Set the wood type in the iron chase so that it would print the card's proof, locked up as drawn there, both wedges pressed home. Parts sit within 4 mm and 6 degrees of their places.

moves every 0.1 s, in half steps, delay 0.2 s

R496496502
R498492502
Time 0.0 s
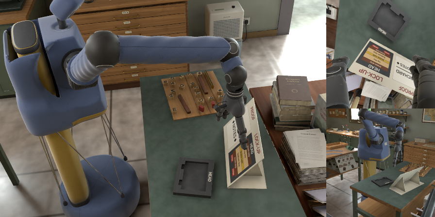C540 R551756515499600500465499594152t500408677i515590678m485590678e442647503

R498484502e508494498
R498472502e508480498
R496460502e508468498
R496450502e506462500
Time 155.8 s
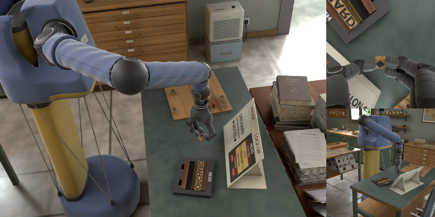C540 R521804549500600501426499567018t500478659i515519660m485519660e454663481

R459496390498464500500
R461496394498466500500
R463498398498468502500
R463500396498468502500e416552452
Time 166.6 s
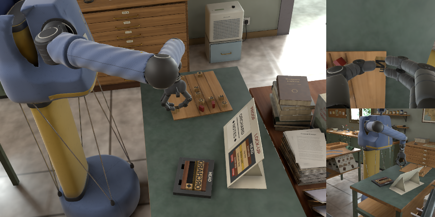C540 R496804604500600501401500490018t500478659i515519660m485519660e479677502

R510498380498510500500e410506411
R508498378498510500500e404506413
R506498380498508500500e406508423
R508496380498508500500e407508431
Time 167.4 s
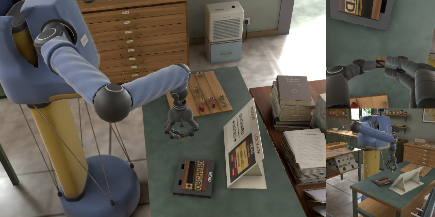C540 R501804549500600501400500504018t500478659i515519660m485519660e440679469

R508496378498510498500e420512462
R506498380498508500500e429514468
R508498384498508500500e439514475
R509504396498508500500
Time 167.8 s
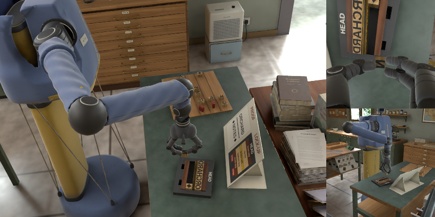C540 R504804523500600501401500511018t500478659i515519660m485519660e423681460

R506516414498508500500
R503520442
R499518470
R498510492
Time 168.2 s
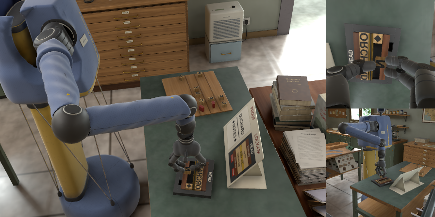C540 R505807505499600501401499516018t500478659i515519660m485519660e415684457

R500502500
R498498502498502498500
R498496502
hold
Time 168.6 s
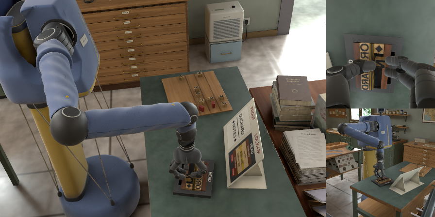C540 R506809502500600500401500517018t500478659i515519660m485519660e415685457

R498500502
R496506504
R496508504
R498508502
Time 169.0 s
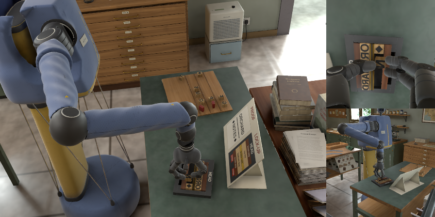C540 R506809502500600500401500517018t500478659i515519660m485519660e415685457

R500504500
R504500498
R506498498
R504496498
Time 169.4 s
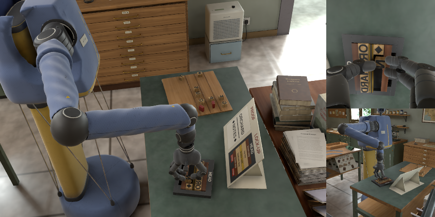C540 R506812502500600500401500517018t500478659i515519660m485519660e415685457

R502498500
R500500500
R498502500
R496506500
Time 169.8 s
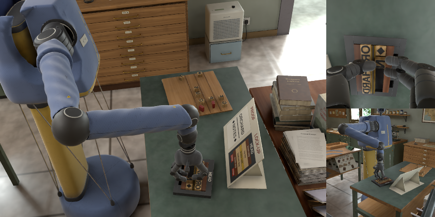C540 R507812501500600500401500517018t500478659i515519660m485519660e416685457

R496508498
R496510498
R498508500
R498504500
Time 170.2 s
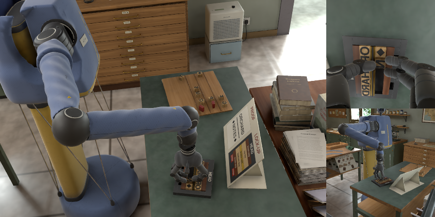C540 R507814501500600500401500517018t500478659i515519660m485519660e416686457

R498500502
Re506494502
R498500502
hold
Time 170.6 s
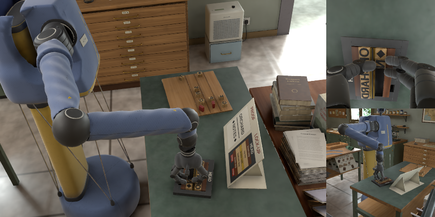C540 R507815501500600500401500517018t500478658i515519660m485519660e416686457

hold
Rt500501499i500498499m500499499
Rt500500501i500499500m500499500
Rt500498500i500502500m500502500
Rt500497500i500503500m500503500
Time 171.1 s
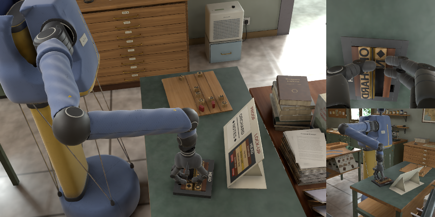C540 R507815501501600500401501517018t500478658i515519660m485519660e417685457

Rt500496500i500504500m500504500
hold
R498498502t500497501
hold
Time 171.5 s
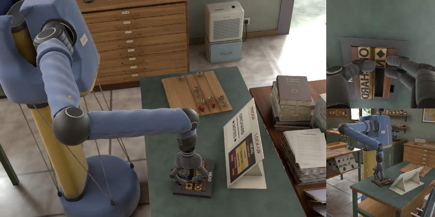C540 R507815501500600500401500517025t500476657i515523660m485523660e417685457

R498492502t500498502
R498482502t500498502
R501472514498504500500t500500501
R502464532498512500500t500501500
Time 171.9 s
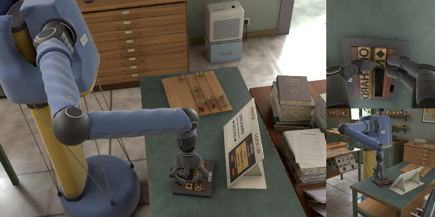C540 R507813501500600500402501517027t500473659i515523661m485523660e416685457

R507468556500520500500
R514482581500530500500
R517492603500538500500t500501500e571492530
R518496615500542500500e580492536
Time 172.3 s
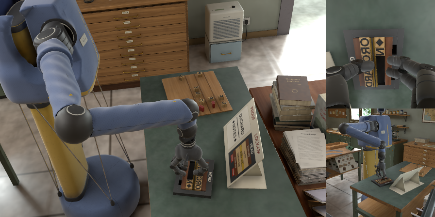C540 R508809511501600499405501531026t500474659i515523661m485523660e422684459

R518496621502544500500e582498540
R518498619502546500500e584500544
R518496621502546500500e586498548
R518496619502546500500e584504552
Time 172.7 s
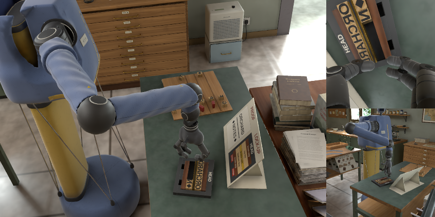C540 R512809536500600499420501560025t500475659i515523661m485523660e439682468

R518496621502546500500e580506552
R518496621502546500500e583506562
R520496619502544500500e581504564
R520498621502544500500e581510570
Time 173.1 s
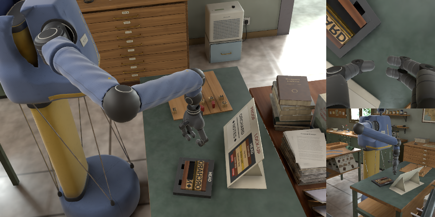C540 R516809561500600499444501583025t500475659i515523661m485523660e458682481

R518496619502546498500e576510574
R518498621500546498500
R518496619500544500500
R518496621502544500500
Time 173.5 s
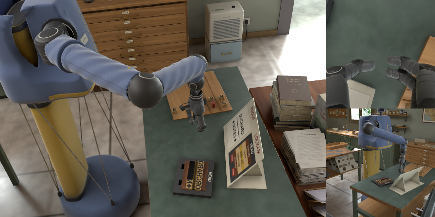C540 R521809590500600499479501598025t500475659i515523661m485523660e475683498

R518498619502546500500e564516587
R518496619502546498500e563484597
R518496619500544498500e561476601
R520494617500542498500e553494597
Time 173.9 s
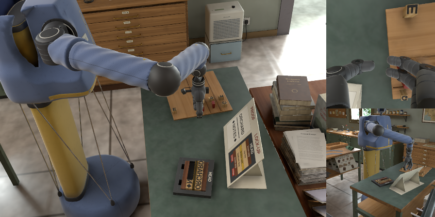C540 R525809616500600500513500599025t500475659i515523661m485523660e490684518

R515500603502538500500e540518580
R512504583502532500500e529524562
R509506555502522498500e518520541
R504508532500512498500
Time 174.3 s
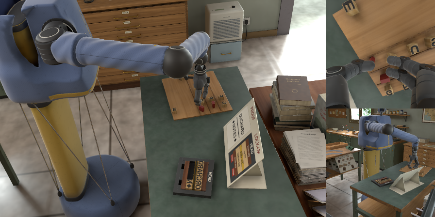C540 R528809636499600500538500592025t500475659i515523661m485523660e500685537

R499508514
R498504506
hold
hold
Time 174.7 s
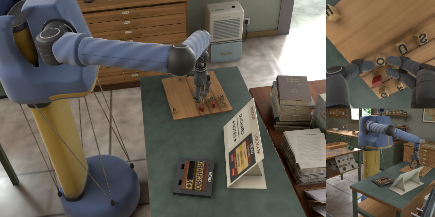C540 R529811638500600500541500591025t500475659i515523661m485523660e501686541

hold
R498504500500498500500
R500510500502494500500
R500516500
R500516500
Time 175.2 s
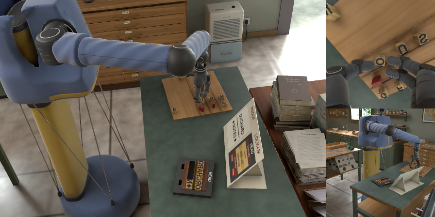C540 R529812638500600500540500592025t500475659i515523661m485523660e501687541

R498510502
R498504504
hold
hold
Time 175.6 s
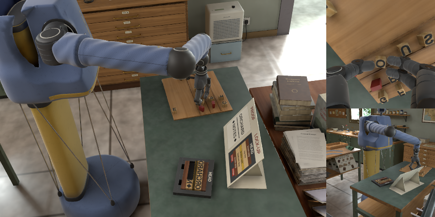C540 R529815638500600501539499592025t500475659i515523661m485523660e501689541

hold
Rt500505500i500494500m500495500
hold
R498498502m500495500
Rt500498500i500499500m500495500
